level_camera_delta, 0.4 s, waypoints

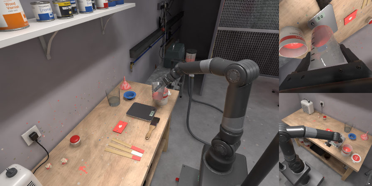R 122 652 977, -62 77 14, -56 -31 -77, 95. Camera 876, -2 58 82, 100 3 0

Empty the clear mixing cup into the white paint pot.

R516499532498504500496
